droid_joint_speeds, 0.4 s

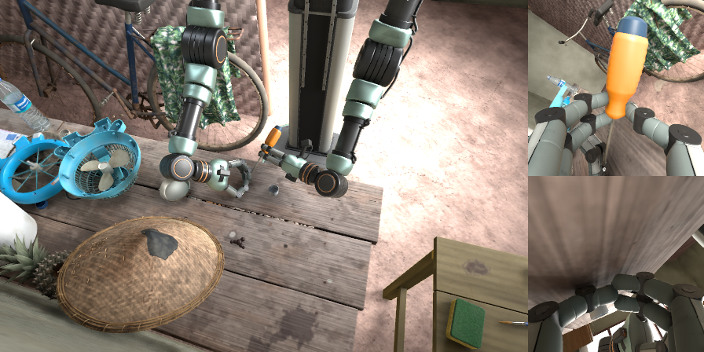R joints 27 1 39 39 -96 169, 425 -100 710, -41 63 -67, -91 -20 36, 0, tips 0 -7 129, 12 5 130, -12 5 130. L joints 17 -10 40 60 -96 -92, 341 -68 756, -41 -89 -21, -43 38 -82, 11, tips 0 15 144, 12 -14 146, -12 -10 146. Torso joints 746. Camera 856 131 1497, -49 -21 -85, -28 96 -7

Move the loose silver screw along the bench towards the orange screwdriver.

[-0.02, 0.00, 0.05, 0.00, -0.02, 0.02, 1.00, 0.000, 0.000, 0.000, 0.000, 0.000, 0.000, 0.000, 0.000, 0.000, -0.02, 0.00, 0.05, 0.00, -0.02, 0.02, 1.00, 0.000, 0.000, 0.000, 0.000, 0.000, 0.000, 0.000, 0.000, 0.000, 0.000]
